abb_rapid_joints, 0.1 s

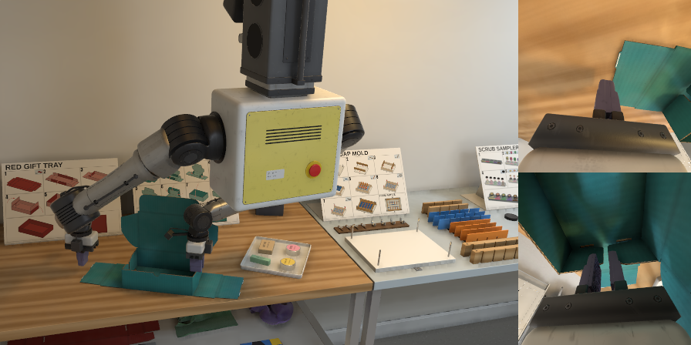R joints 45 2 -101 90 44 -80 39, 291 104 70, 0 1 -100, 84 -55 0, 17. L joints 34 45 -55 66 59 -67 -18, 505 430 45, 1 0 -100, -55 -84 0, 0. Torso joints 747. Base. Camera -1192 662 985, 83 -43 -34, -44 -90 5
T_ROB_R: MoveAbsJ [45.2,1.9,-100.8,89.9,44.3,-80.5,39.4], vmax, fine, tool0;
T_ROB_R: g_MoveTo 16.5;
T_ROB_L: MoveAbsJ [34.0,44.8,-55.4,65.6,59.4,-66.7,-18.0], vmax, fine, tool0;
T_ROB_L: g_MoveTo 0.0;
Set_torso [747.0];
Set_base [0.0,0.0,0.0];

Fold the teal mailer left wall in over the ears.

T_ROB_R: MoveAbsJ [44.4,2.0,-101.4,88.7,43.7,-79.5,39.3], vmax, fine, tool0;
T_ROB_R: g_MoveTo 19.3;
T_ROB_L: MoveAbsJ [34.1,43.1,-55.7,62.5,59.2,-66.0,-19.3], vmax, fine, tool0;
Set_torso [746.0];
